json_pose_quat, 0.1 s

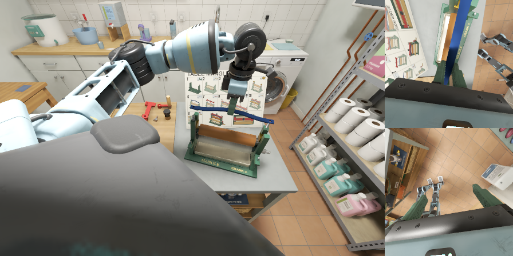R 307 -345 328, -1 0 -100, 0 -100 0, 110. L 500 236 264, -1 0 -100, -88 -47 0, 17. Base. Head 45 46. Camera 125 56 576, 50 49 -72, 70 -71 0
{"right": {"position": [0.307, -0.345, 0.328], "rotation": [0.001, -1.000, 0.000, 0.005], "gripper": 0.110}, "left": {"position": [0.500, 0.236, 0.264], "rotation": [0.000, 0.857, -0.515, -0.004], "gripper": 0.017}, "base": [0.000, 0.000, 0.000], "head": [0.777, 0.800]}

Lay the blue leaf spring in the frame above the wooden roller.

{"right": {"position": [0.307, -0.344, 0.328]}, "left": {"position": [0.502, 0.233, 0.240], "rotation": [0.001, 0.856, -0.517, -0.005], "gripper": 0.009}, "head": [0.775, 0.800]}
